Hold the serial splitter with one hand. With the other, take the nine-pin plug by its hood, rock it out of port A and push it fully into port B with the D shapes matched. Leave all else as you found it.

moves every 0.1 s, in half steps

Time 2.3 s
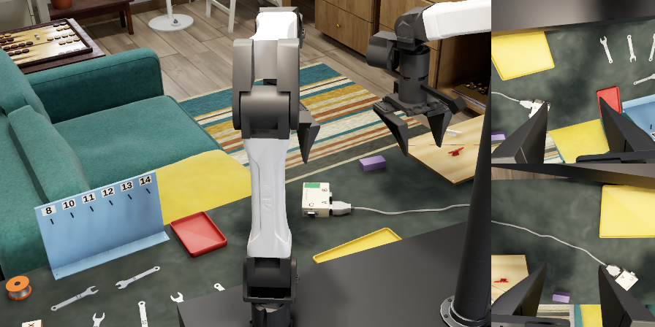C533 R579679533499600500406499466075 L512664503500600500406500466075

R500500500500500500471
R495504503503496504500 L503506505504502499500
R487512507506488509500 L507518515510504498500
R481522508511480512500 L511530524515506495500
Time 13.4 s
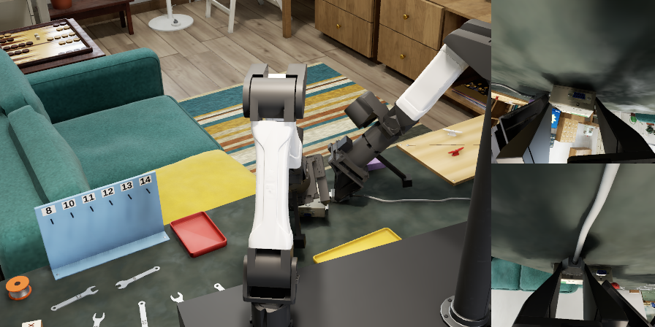C533 R538718553427568507490499401030 L528715543533561572406531516063

hold
R471492506506498511500 L515562420465512499500
R452476505510494518500 L530558414464518495500
R436460507515492525500 L543554408464522491500
R418446508519488533500 L556552403463528487500
R406436511524484538500 L569550396462534483500
R394424513527478542500 L582546392461540479500
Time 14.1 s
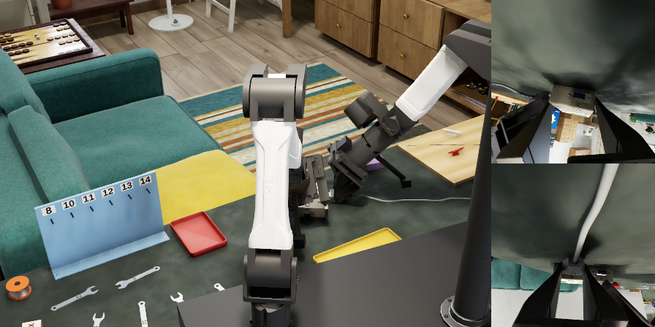C533 R537717553426567507490499400030 L529715543534561572407532517063

R385414515530472547500 L596542387462546475500
R374404515531470551500 L607540381462552471500
R373400509529480551500 L611538380
R378400504522490551500
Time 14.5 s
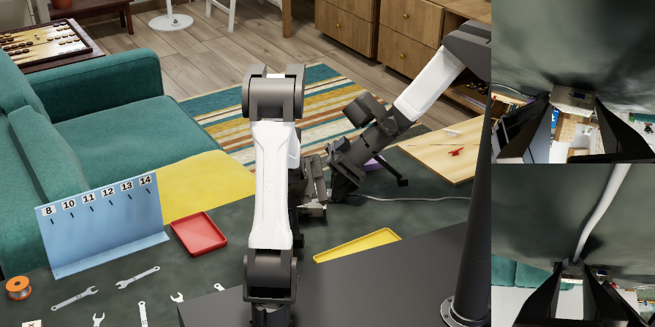C533 R535717554425566505494501400030 L528715543534561572407532516063

R379400498520498551500
R381400495521498553500
R388402500524486550500
R389404504528472549500
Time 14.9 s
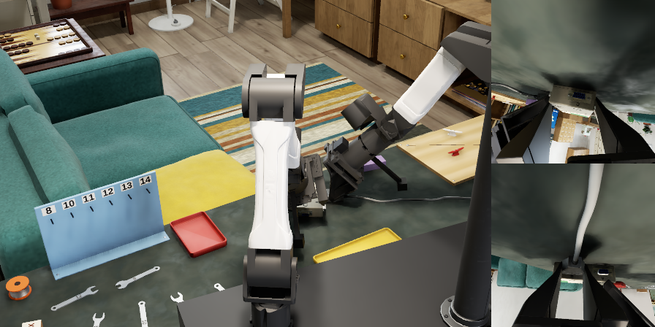C533 R534717553426566512485500401030 L528715543533561572407532516063

R389404508530462547500
R388404512530460547500
R387402508526472548500
R386400502522486551500 L616540377462556471500
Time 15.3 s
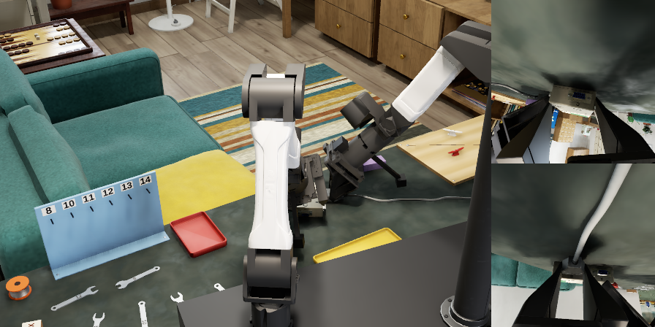C533 R535717554425566506493502400030 L528715543533561572407532516063

R387400496518496551500
R387400494518498551500
R388402500524486550500
R389402504528472549500
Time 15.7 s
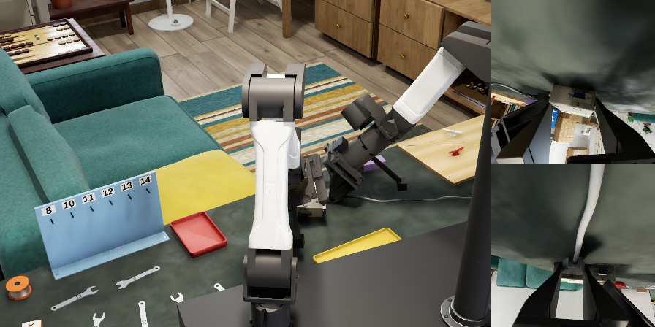C533 R534717553426566511485500401030 L528715543533561572407532516063

R390404510530462547500
R390404512530460547500
R389402508526474548500
R388400502522488551500
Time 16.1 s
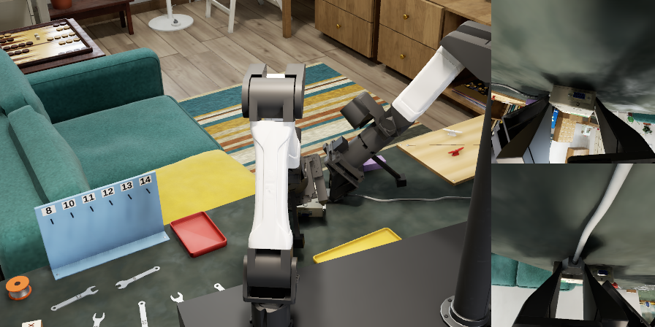C533 R534717554425566506493502400030 L528715543533561572407532516063

R387400498518496551500
R387400496518498551500
R389402498522488551500
R391402504526474550500
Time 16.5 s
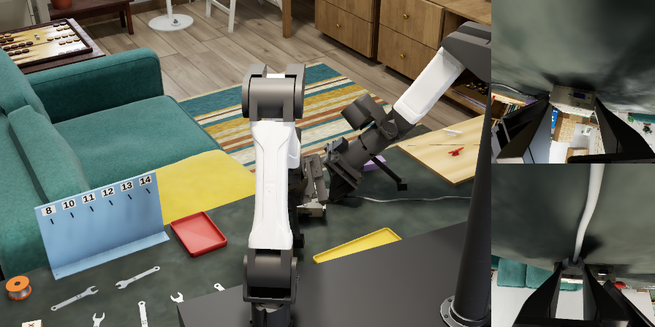C533 R534717553426566512485500401030 L528715543533561572407532516063

R389402508528466547500
R390402510528464547500
R389402506526474548500
R393404503524484548500 L613538380462554471500
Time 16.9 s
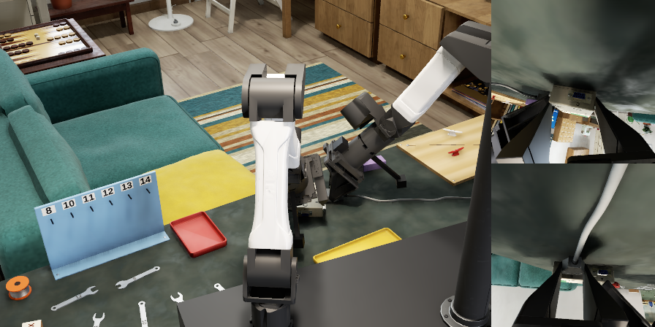C533 R534717554425566507491502400030 L528715543533561572407532516063

R411418504518488541500 L597538391465546476500
R435436503515490532500 L577538407468538482500
R458454502511494522500 L558536421473530487500
R478472502507496513500 L538536435476520493500
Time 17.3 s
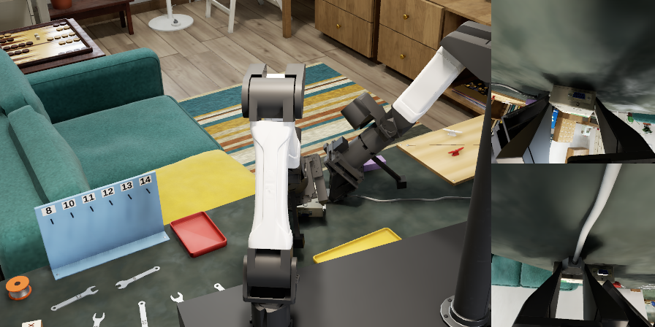C533 R535717554425566508490501401030 L527715543532561572406531515063

R500488502503500504500 L519534451479510498500
R517502505499504496500 L501534465484502503500
R519504504499504494500 L498534468
L498532468484502503500
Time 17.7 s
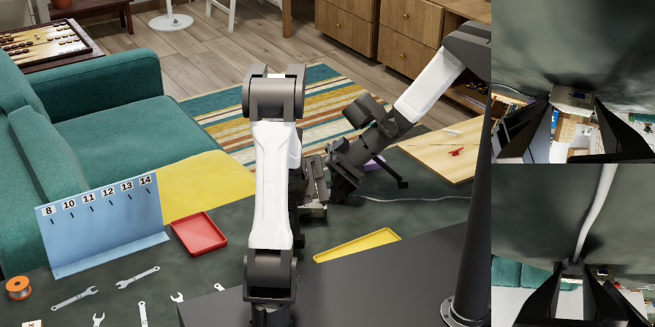C533 R536717554426567509489500401030 L527715543532562572406531515063

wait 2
R506502501500502498500 L499516484492500502500
R502500502500500500520 L499504496498500500512
R500498502 L500502498500500500500
L504502497
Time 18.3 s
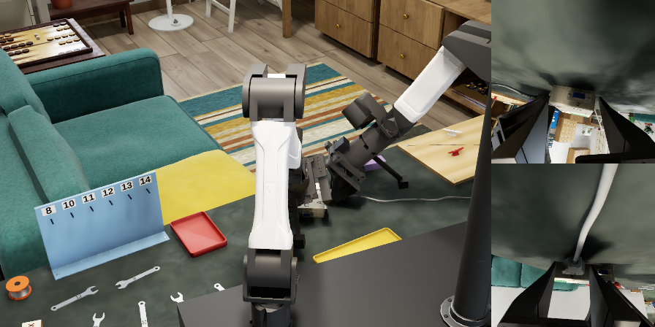C533 R536718553426567508489500401050 L527715543531561572406531515075

hold
R503496504 L500498498
R508480500 L495484487
R518460498 L492466471
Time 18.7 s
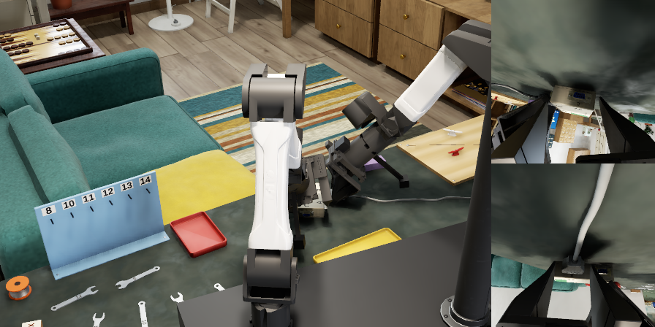C533 R537716554426567508489500401050 L526714542531562572406531515075

R530430496 L486442452
R536412495 L480430441
R534416495 L478434439
R529434494 L483448446
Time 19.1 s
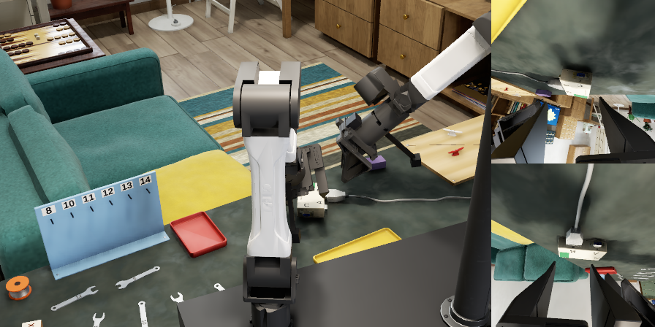C533 R543701553426567509488501401050 L523701532531561573406531515075

R521464494 L491472465
L496490482
hold
R502496500
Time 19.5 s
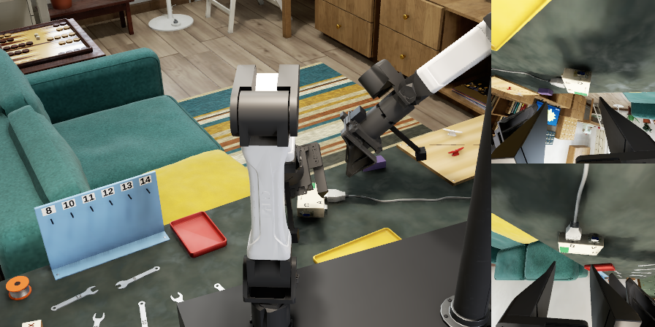C533 R544698553426567509488500401050 L523699529531562572406531515075

hold
hold
hold
hold
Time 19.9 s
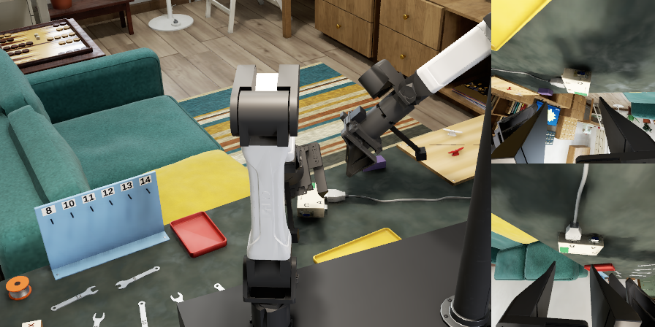C533 R545698553427567509488500401050 L523699529531562572406531515075

hold
hold
hold
hold
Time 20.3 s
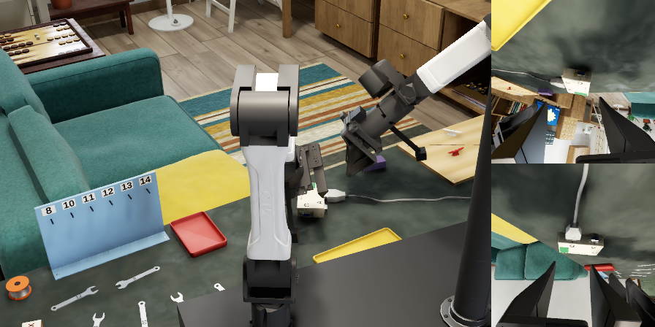C533 R545698553427567509488500401050 L523699529531562572406531515075

done
